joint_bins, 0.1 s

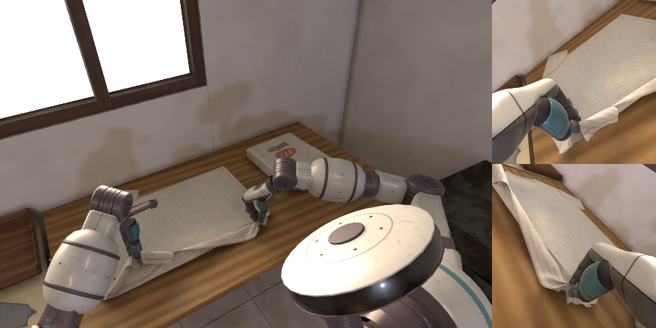R joints 107 55 -69 114 66 -71 32, 735 -180 38, -8 -4 -100, 89 44 -9, 0, tips 19 47 154, 26 67 155, 4 65 155. L joints 100 49 -43 108 65 -104 41, 735 264 134, -27 2 -96, -96 4 27, 0, tips 20 -46 153, 30 -62 155, 7 -62 153. Torso joints 282. Base. Camera -66 318 962, 71 -40 -58, -52 -86 -3

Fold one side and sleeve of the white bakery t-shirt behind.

130 126 128 126 129 123 132 0 128 128 128 128 128 128 128 128 128 128 128 128 128 128 128 128 0 128 128 128 128 128 128 128 128 128 128 128 128 128
